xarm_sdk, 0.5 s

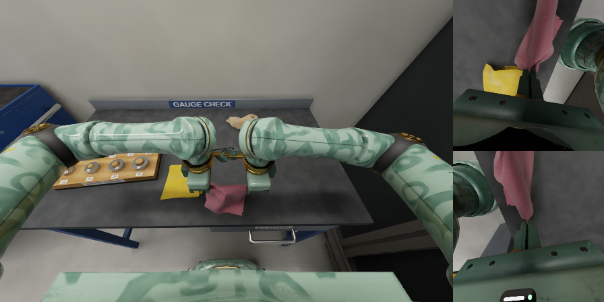R 346 -78 922, -1 -4 -100, 100 1 -1, 2. L 349 62 922, -1 -1 -100, -100 1 1, 2. Base. Head 0 52. Camera 151 0 1343, 62 0 -79, 0 -100 0
right.set_servo_cartesian([346.0, -77.7, 922.0, -179.7, 2.2, 90.6])
right.set_gripper_position(18)
left.set_servo_cartesian([349.4, 62.3, 921.5, 179.5, -0.8, -90.5])
left.set_gripper_position(17)
base.move(0.0, 0.0, 0.0)
head.move(-0.1, 51.9)

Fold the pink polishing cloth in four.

right.set_servo_cartesian([394.0, -77.2, 879.0, -180.0, 2.2, 90.6])
right.set_gripper_position(20)
left.set_servo_cartesian([396.3, 62.4, 878.2, 179.8, -0.8, -90.5])
left.set_gripper_position(37)
base.move(-0.1, -0.1, 0.0)
